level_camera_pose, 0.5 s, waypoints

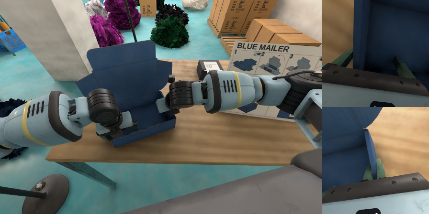R 22 438 365, -18 85 49, 93 0 36, 9. L -157 457 242, -2 99 14, 96 -2 29, 110. Base. Head -13 50. Camera 472, 0 77 64, 100 0 0
R506609341482585549593500536009 L461614311498599514596498529110 B500500500 E500500

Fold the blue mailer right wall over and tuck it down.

R505616341481585549593500536007 L460616310496599512596500529110 E499500
